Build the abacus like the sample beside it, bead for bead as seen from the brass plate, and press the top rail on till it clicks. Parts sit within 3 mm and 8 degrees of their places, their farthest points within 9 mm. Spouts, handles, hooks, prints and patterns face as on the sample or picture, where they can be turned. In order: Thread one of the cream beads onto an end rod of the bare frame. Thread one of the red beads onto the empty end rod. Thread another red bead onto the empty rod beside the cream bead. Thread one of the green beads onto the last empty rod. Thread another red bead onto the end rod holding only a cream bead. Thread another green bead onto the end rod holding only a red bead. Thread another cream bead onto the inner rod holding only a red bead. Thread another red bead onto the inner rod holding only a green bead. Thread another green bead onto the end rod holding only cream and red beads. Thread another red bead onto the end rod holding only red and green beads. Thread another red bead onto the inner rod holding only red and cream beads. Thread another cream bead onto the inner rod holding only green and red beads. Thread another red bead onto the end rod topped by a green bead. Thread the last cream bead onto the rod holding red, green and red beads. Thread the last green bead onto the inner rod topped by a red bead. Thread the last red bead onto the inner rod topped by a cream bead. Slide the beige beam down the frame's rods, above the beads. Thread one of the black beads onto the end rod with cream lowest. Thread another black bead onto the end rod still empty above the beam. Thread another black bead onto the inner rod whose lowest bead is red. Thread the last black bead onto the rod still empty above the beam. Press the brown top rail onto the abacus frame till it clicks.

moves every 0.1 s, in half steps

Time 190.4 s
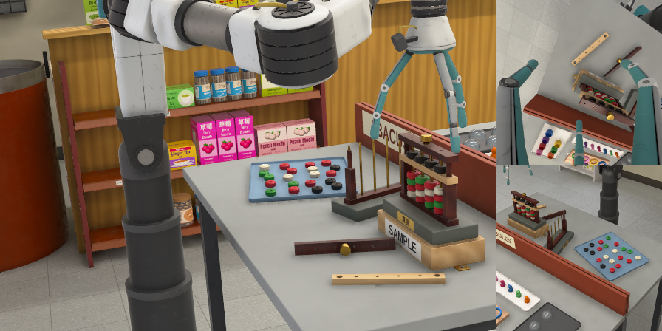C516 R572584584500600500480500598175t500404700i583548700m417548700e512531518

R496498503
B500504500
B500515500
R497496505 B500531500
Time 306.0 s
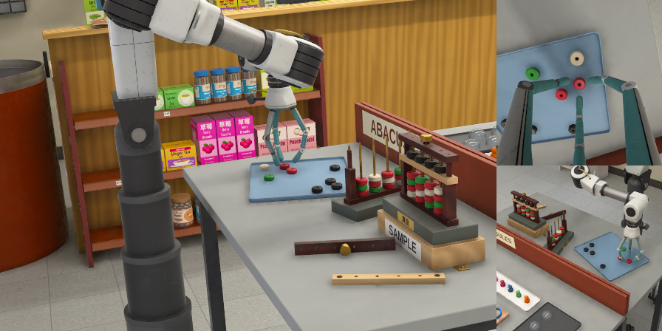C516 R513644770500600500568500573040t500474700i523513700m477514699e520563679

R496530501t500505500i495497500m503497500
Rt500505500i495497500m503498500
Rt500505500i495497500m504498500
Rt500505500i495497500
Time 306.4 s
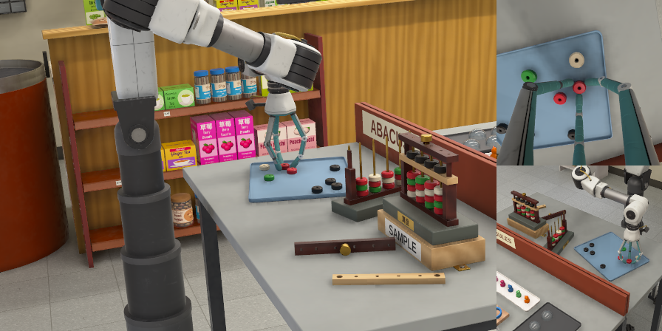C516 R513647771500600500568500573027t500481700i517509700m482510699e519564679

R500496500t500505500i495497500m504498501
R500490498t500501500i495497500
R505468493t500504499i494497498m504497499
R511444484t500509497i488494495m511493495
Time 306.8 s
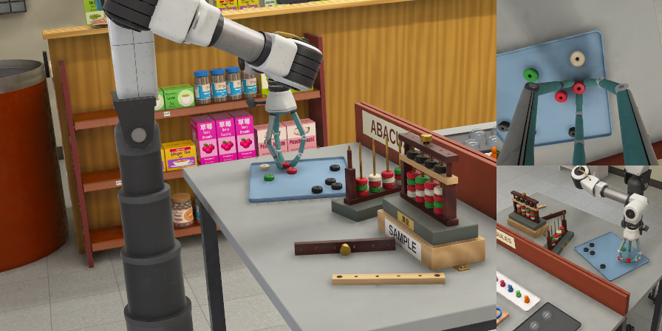C516 R513644770500600500569500573023t500482700i514508700m482510700e519564679

R528418465t500515494i484491492m518490492
R545408444
R562404424m517489493e552452426
R568410413t500512496i484490494e552450416
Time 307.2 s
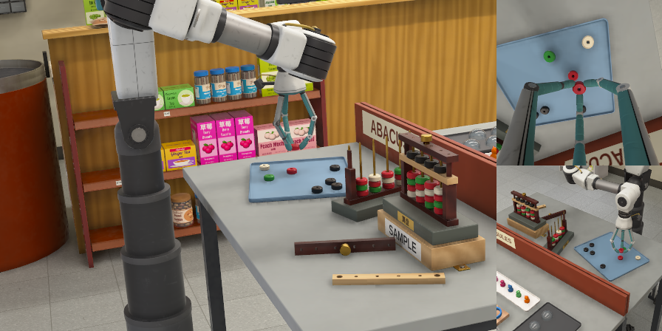C516 R519631762500600500568500573021t500484698i513508699m484511699e526558670

R575416406
R577424404
R580430401
R580436401
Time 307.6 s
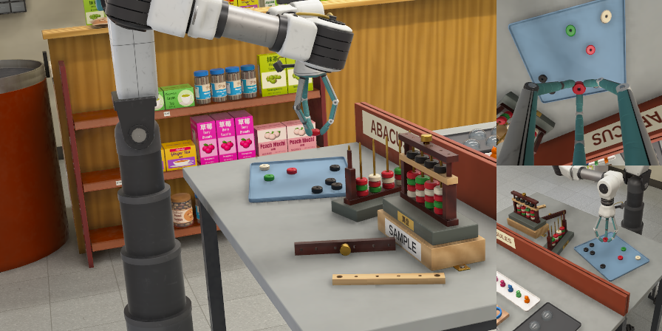C516 R534617744500600501568499573021t500484698i513508699m483510699e533551654

R582442399
R584448396
R585454394
R587458394i485491494m516487493e506464408
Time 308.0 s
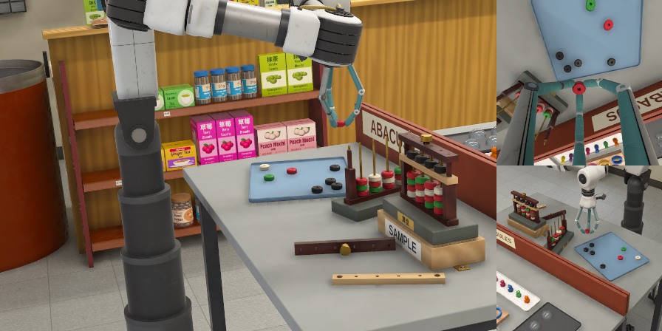C516 R547609728500600501568500573021t500484698i513508699m483510699e536545637

R587464394e501468411
R587470394e497468413
R589478391
R589484391
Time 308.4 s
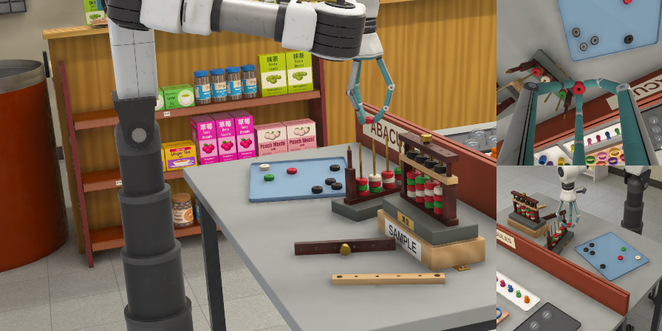C516 R562604710500600500568500573021t500484698i513508699m483510699e536540622

R582494399
R572500410
R553504432498500498500
R537504453
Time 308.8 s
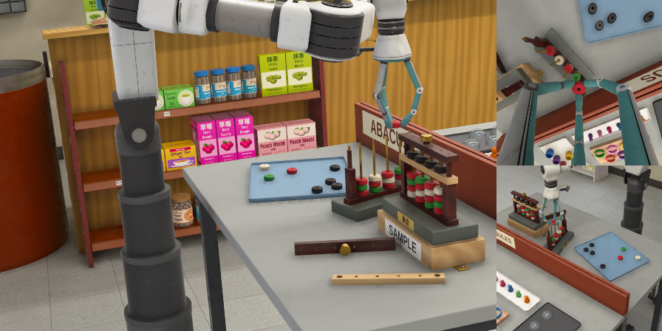C516 R576604693500600500568500573021t500484698i513508699m483509699e533539612

R518502477
hold
Rt500512497i486490495
hold
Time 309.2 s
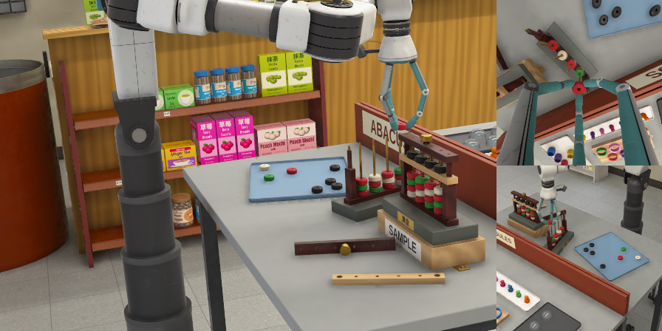C516 R577605690500600500568500573021t500483699i513508699m483509699e533539610

hold
hold
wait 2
R497496505
hold
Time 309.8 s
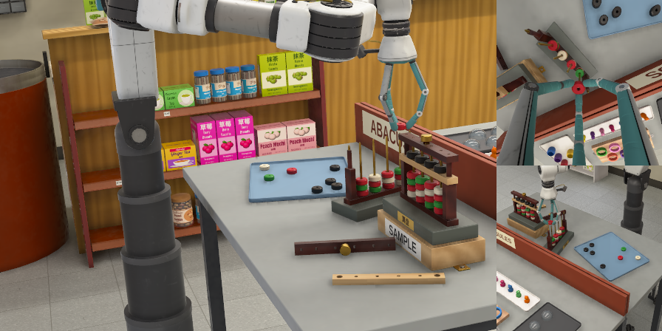C516 R577605691500600500568500573022t500483699i513507699m483509699e533539611

hold
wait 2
R494504503500498500500t499514496i487491495
R494510503500494500500
R494516503
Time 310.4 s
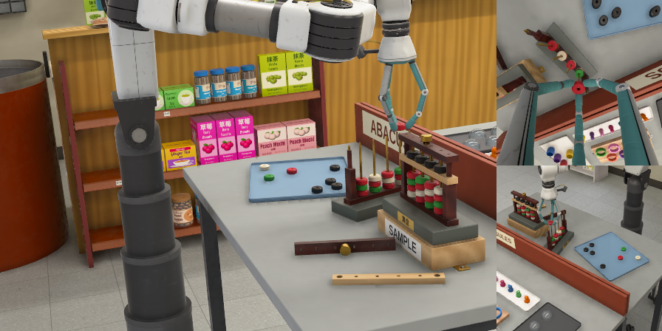C516 R577605691500600500568500574022t500483699i513507699m483509699e533539611

R496520503500496500500
R496530503
R496540501
R496556501
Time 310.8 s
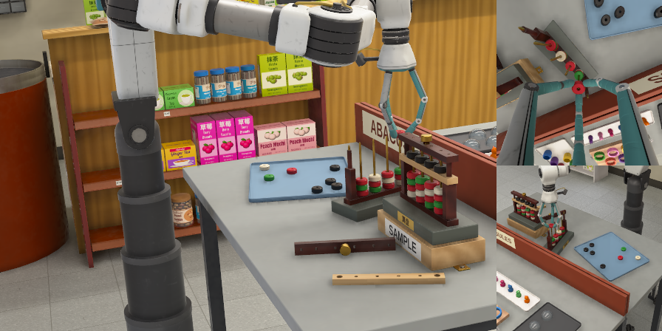C516 R577610691500600500566500575022t500483699i513507699m483509699e533541611

R496568501e491528497
R496574503t499513496m517488492e492528501
R498566502
R496554501
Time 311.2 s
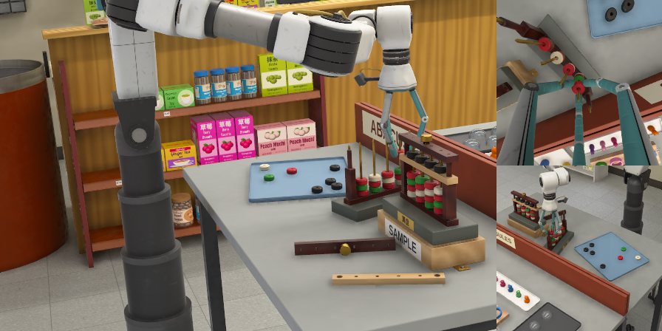C516 R577620691500600500566500575021t500483699i513507699m483509699e531546612

R496538501
R496522501
hold
hold
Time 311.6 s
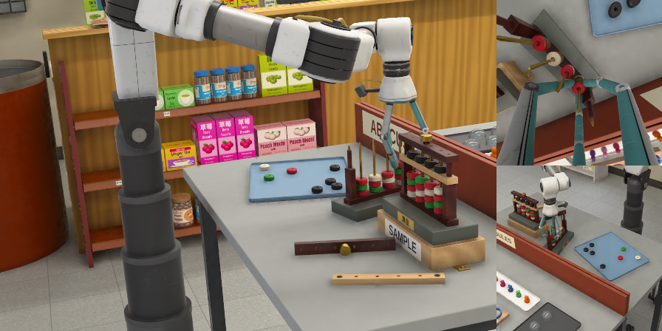C516 R577627691500600500566500575021t500483699i514507699m483509698e531548612

hold
Rt499513496i488492495
hold
Rt500507498i494496498m508494497
R496500503t500499500i499500500m500500501
R498502502i501500500m499500500
R498502502t500498500i501500500m499500500
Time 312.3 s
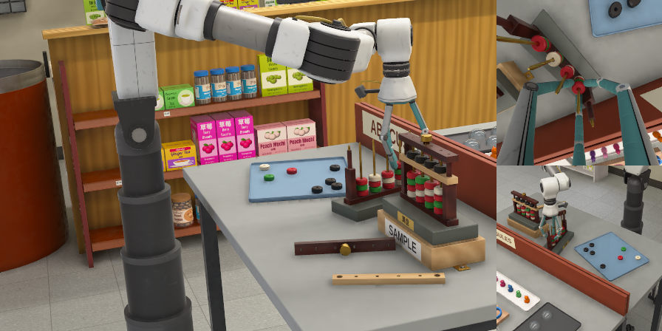C516 R577628691500600500566500575025t500481699i514508699m481510699e531549612

R498498502t500498500i502501500m499501499
R498490500t500498500i502501500m498501500
R496468501t500492500i509505500m493504500
R498438500t500493500i508505500m495504501
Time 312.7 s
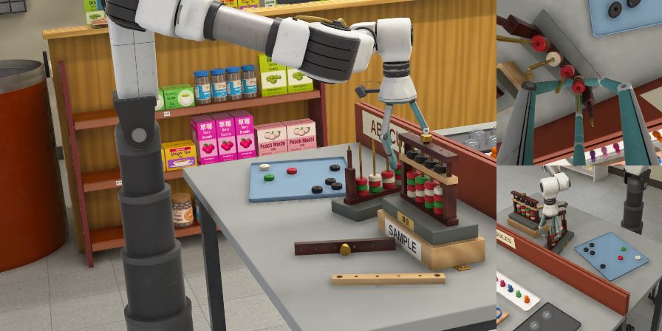C516 R577627691500600500566500575033t500477699i518510700m479512699e531548612

R498408502m497502500
R498384502
R492380510
R479394520500498500500e513452504
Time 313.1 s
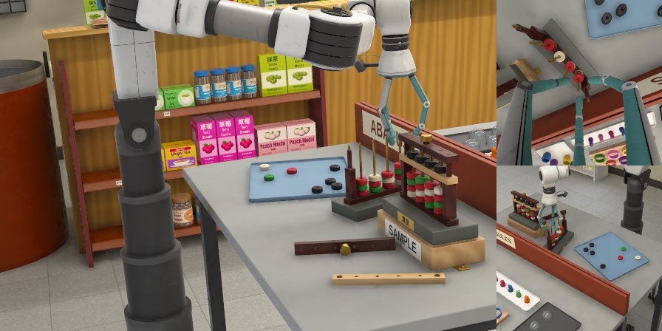C516 R577612691500600500566500575043t500472699i524514700m476514699e533541611

R457424542500496500500m500500501e513464518
R432454566500492500500
R414482588500490502500
R404502600500488502500
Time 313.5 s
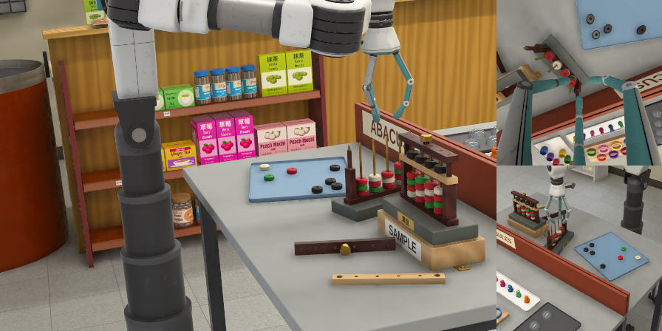C516 R570600698501600500564499577043t500472699i524514700m475514700e535537615

R400514603500486500500
R400522603500484500500
R400528601500484500500
R401534598500484500500
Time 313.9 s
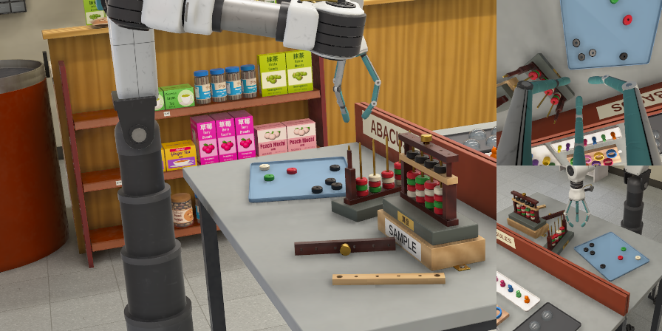C516 R552603718500600500557500582043t500472699i524514700m476514700e536541628

R401540598500482500500e498528584
R403544598500482500500e495528586
R405548598500482500500e491528589
R405552596500482500500e485532590
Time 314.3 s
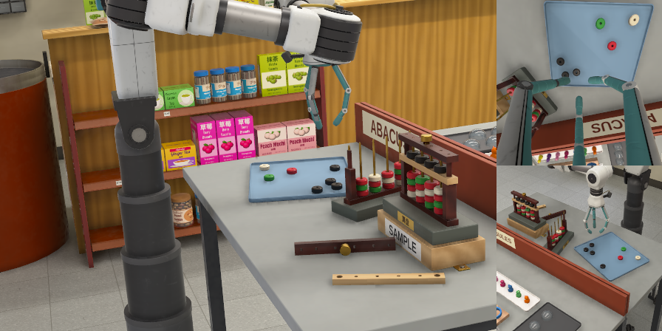C516 R536611734500600500548500588043t500472699i524514700m476514700e536546643

R407556593500482500500e479534591
R408558593502482500500e475536590
R408562593502484500500
R410566591502484500500
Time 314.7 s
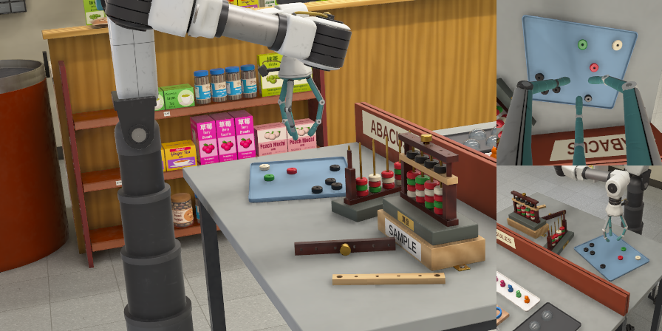C516 R521621750500600499539500592043t500472699i524514700m476514700e532551659

R412568588500484500500
R413574586500486500500
R421574581500488500500
R429572571502490500500
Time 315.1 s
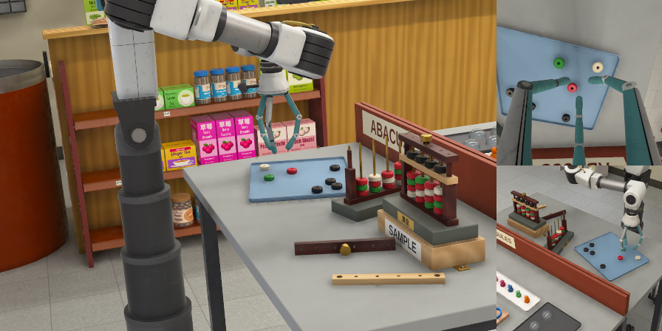C516 R507633764500600499531501595043t500472699i524514700m476514700e524558675

R445558556
R460544539
R475528523
R488514512
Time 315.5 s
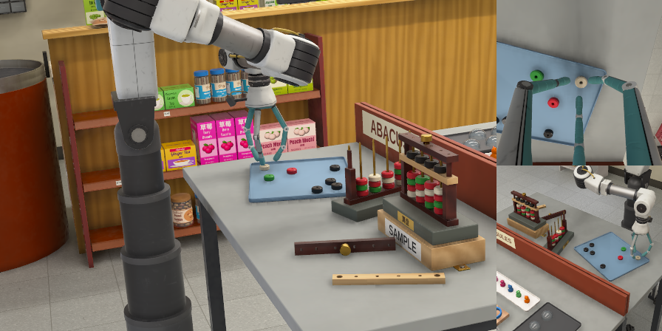C516 R500642772500600499529500596043t500472699i524514700m476514700e518562683

hold
hold
R498498498
hold
R498500498t500502500i497499500m503498500
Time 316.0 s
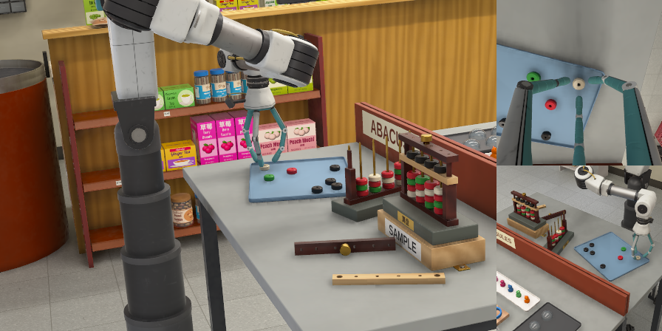C516 R499642773500600500529500596043t500472699i524514700m476514700e518563683

R498514498t500505500i496498500m505497500
R498528498i496498500m505497500
R498526498t500504500i496497500m505497500
Rt500504500i496497500m505497500
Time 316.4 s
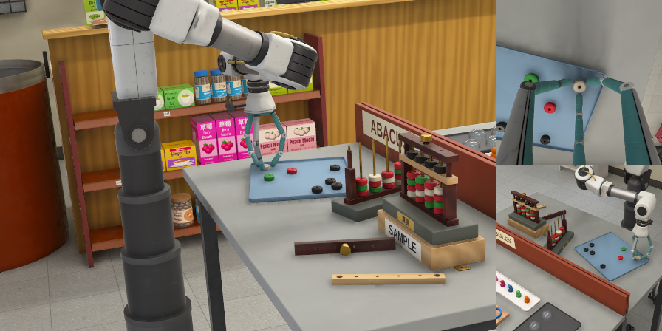C516 R499646772500600500529500596031t500478699i519511699m481510700e517564683

R498502500t500504500i496497500m505497500
Rt500504500i496498500m505497500
R498496500t500501500i499500500m502499499
R500490498t500505498i492496497m508496497
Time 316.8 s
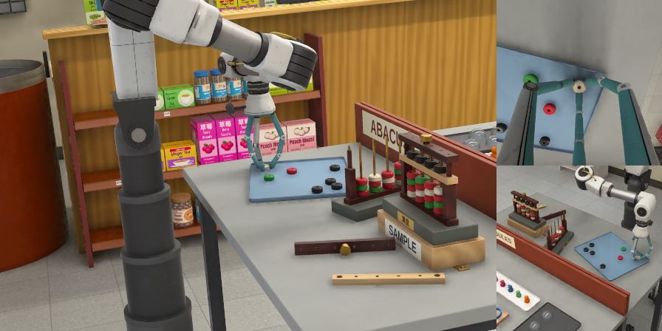C516 R499646772500600500529500596025t500481700i517510700m485508700e517565683

R503470493t500510496i486492494m515492494e515480493
R509446482t500513496i482489493m518490493
R521424460
R534414437
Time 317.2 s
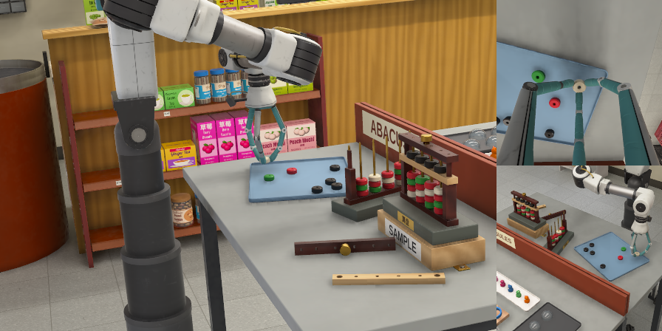C516 R501639770500600500528500596021t500482699i516509699m487507699e520561680

R545410417t500512496
R553414406
R556420399
R557428397
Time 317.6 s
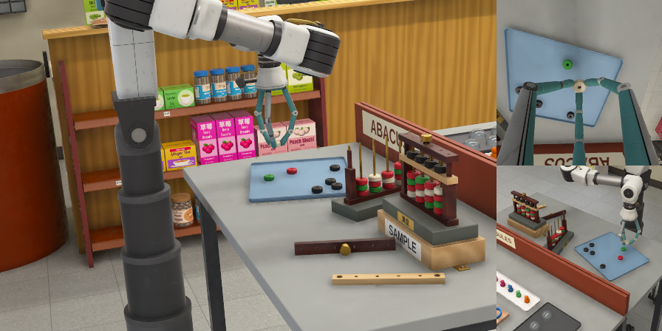C516 R509625755500600501529499596021t500482698i516509699m487507699e529555665

R559434392
R560440390e532460389
R562444388e526458382
R564448388
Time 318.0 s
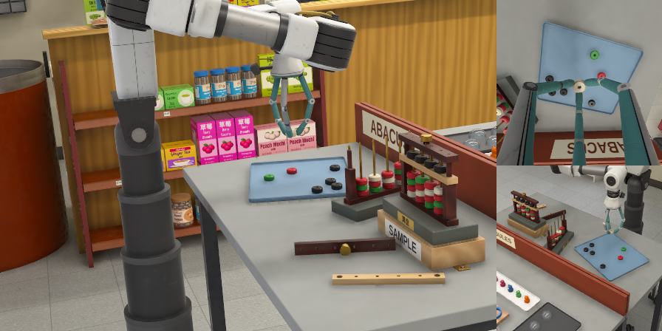C516 R518616739500600501529499596021t500482698i516509699m487507699e535549646

R564454388
R563458386
R563462386
R563466384
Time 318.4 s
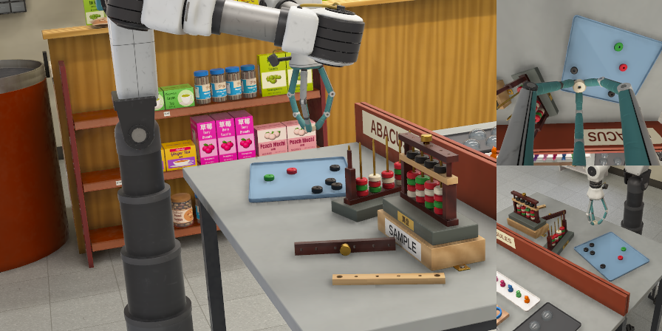C516 R530608717500600501529499596021t500482698i516509699m487507699e535543625

R565472383
R565478381i483488493m517492494
R567484381498500500500
R565490383
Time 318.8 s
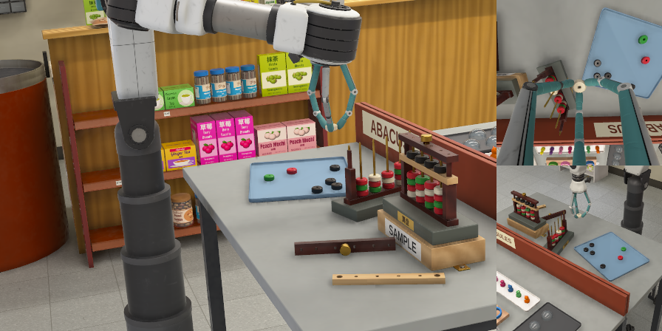C516 R541604697500600501529499596021t500482698i516509699m487508699e531539606

R561496392
R553502406e464482421
R539504430
R526502453
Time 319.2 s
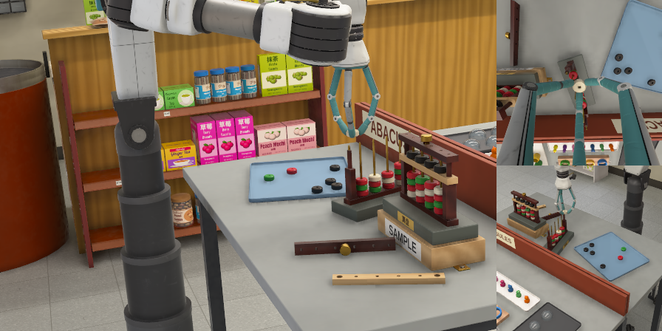C516 R550604681500600500528500596021t500482698i516508699m487508699e525537592

R512502476
hold
hold
hold
R498502502500504500500
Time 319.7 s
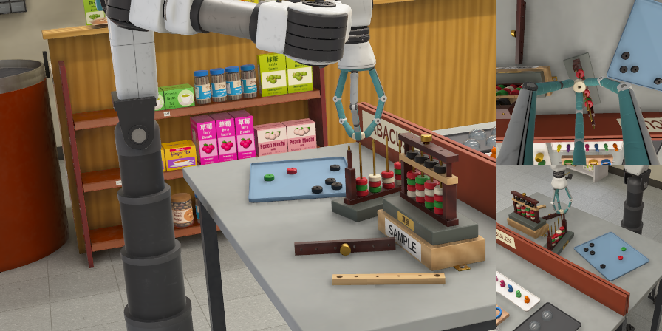C516 R553605676500600500528500596021t500482698i517508699m487508699e524536590

R501508504500508500500
R501516504i482490493m515491494
R499522504
R498530502
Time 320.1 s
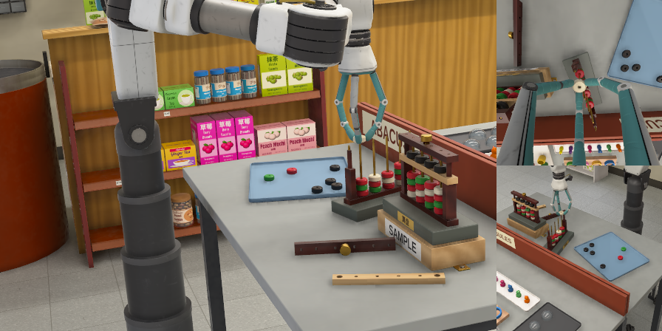C516 R553606676500600500532500595021t500482698i516509699m487507699e524538590

R498538500
R498554500
R498568502
R496574503
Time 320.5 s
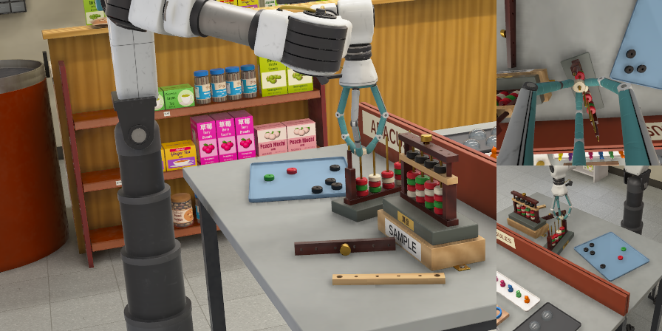C516 R553615676500600500532500595021t500482698i516509699m487507699e523542590

R496568501
R496552501500500498500
R498538500
R496522503
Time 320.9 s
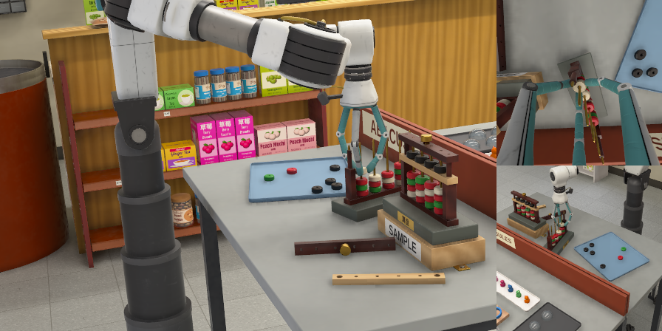C516 R553626676500600500532500595021t500482698i516509699m487507699e522547591

Rt501511497i483488493m516493494
hold
R498498500
hold
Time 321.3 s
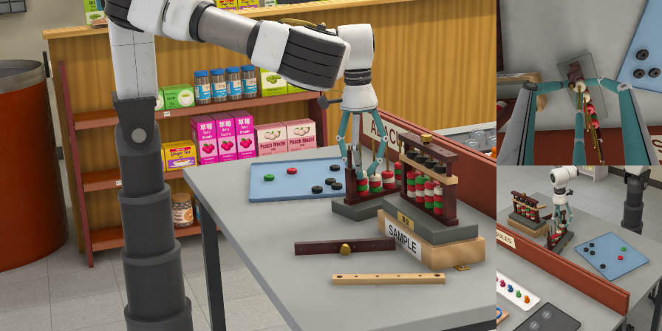C516 R553627676500600500532500595021t500482699i517508699m487507699e522547591

hold
hold
R498500500t501507498i488493496m509495497
Rt500502500i496498499m503498499
R496502503t500499500i501500500m499500500
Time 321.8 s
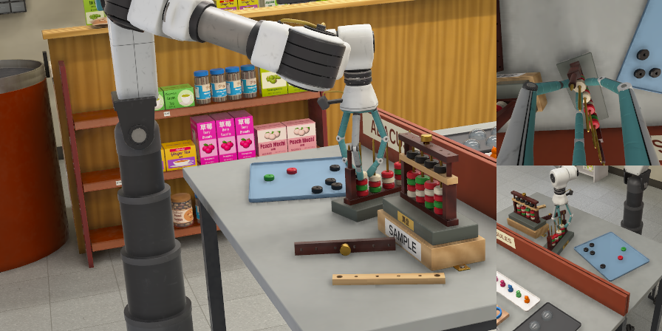C516 R553627676500600500532500595023t500481699i517509700m486508699e522547591

R496500503t500499500i501500500m499501500
R496494503t500498500i501500500m499501500
R498482502t500498500i502501500m498501500
R498454500t500494500i504503500m494503500
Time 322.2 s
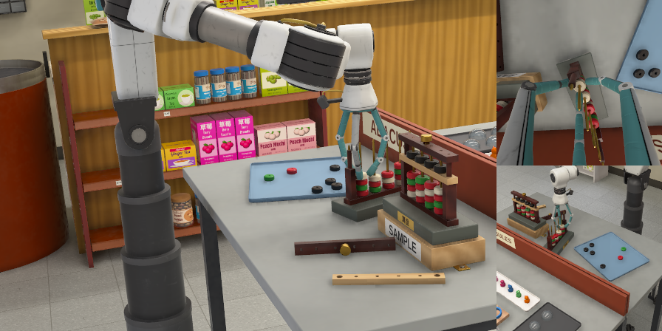C516 R553626676500600500532500595029t500478699i520510700m484509700e522547591

R498424500t500493500i505504500m491505500e507462491
R498394502t500495500m493504500e511446492
R495380505
R485386519
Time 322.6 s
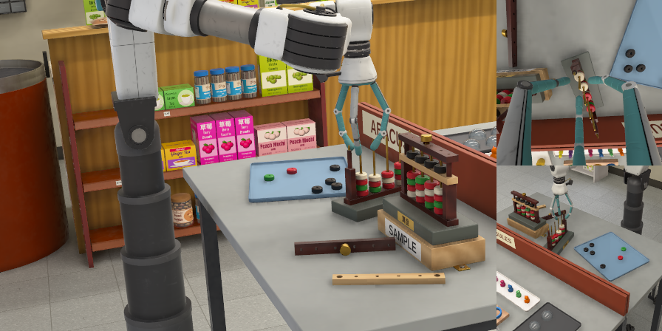C516 R553610677501600500532500595042t500472699i524513700m476514700e523540590

R472408535
R452442563500502502500
R434472589500506500500
R421498607500508500500
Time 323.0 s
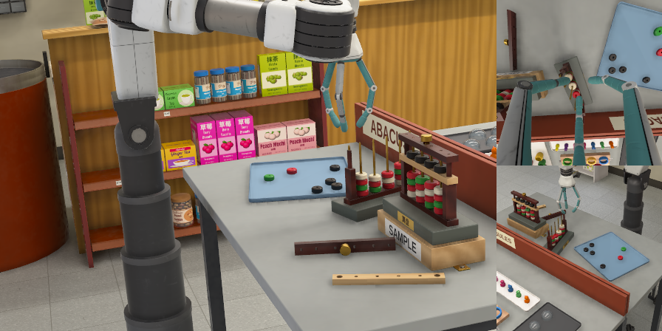C516 R546601687500600500534500594042t500472699i524514700m476514700e527536596

R416516614500508500500
R414532614500508500500
R414542612500510500500e523536599
R415552608500510500500e517538601
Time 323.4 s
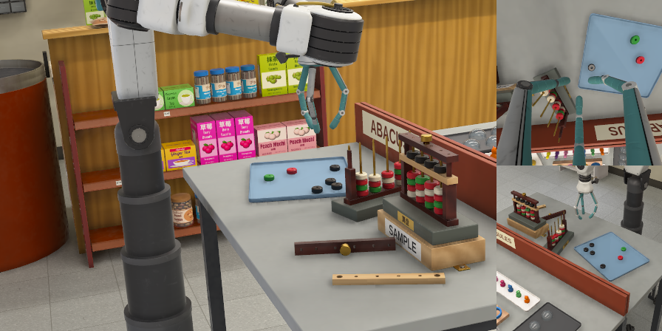C516 R532606706500600500538500592043t500472699i524514700m476514700e533541613

R419556605500510500500
R420564603500510500500
R424568602502510500500
R426574598502510500500
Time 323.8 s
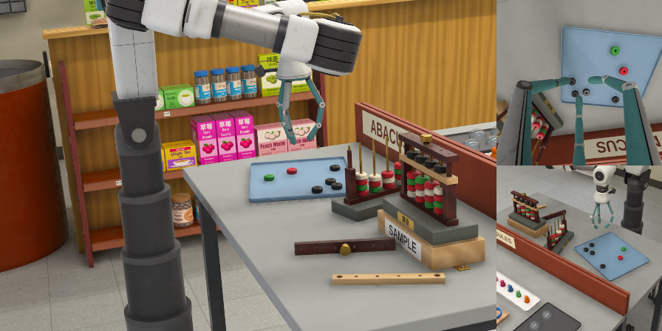C516 R521615721500600499543501590043t500472699i524514700m476514700e535549632

R427580596502510500500
R429584593502508500500
R431588591502508500500
R439586580
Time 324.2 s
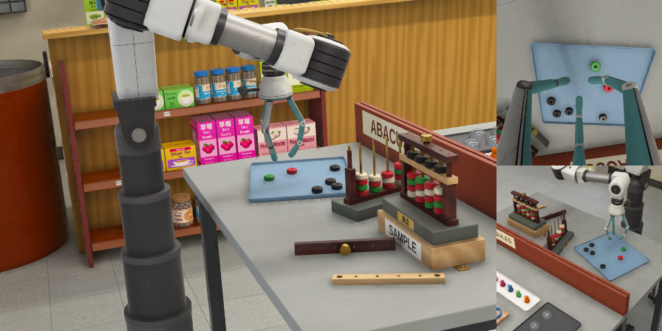C516 R509629737500600499548501588043t500472699i524514700m476514700e531559649

R447578568502506500500
R462560549
R473544533
R485524517
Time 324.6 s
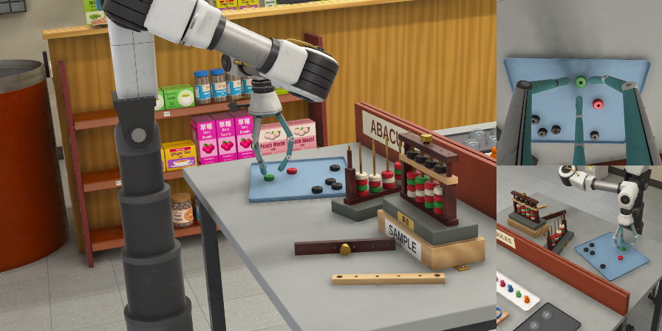C516 R502641747500600500550500587043t500472699i524514700m476514700e525566658

hold
hold
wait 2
R498498502
R498508502t500504501i495498500m505497500
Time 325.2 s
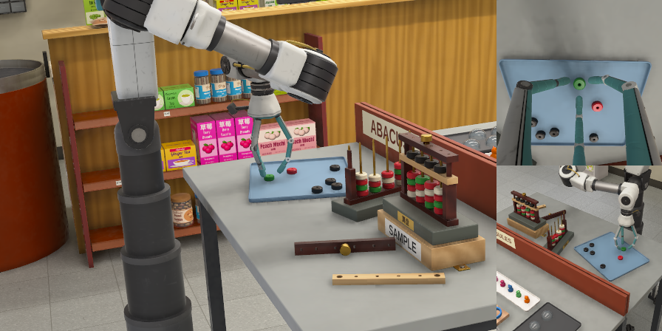C516 R502642747500600500550500587042t500472699i524513700m476514700e525567659

R498522502
R498530502t500504500i495497500m505497500
Rt500506500i495497500m505497500
Ri496497500m505498500
